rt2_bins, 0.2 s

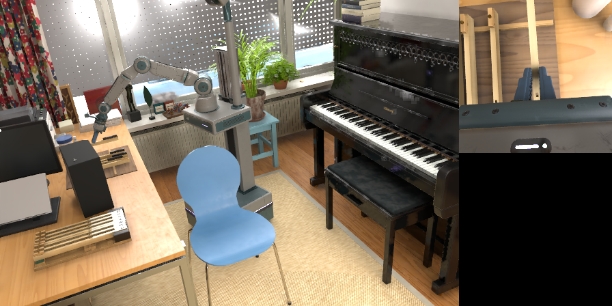R 714 -325 111, 50 -14 -85, -28 -96 0, 10. Base. Camera 1334 2059 1039, -51 -74 -44, -79 61 -12

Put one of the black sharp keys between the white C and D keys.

0 118 151 149 128 128 128 255 128 128 128
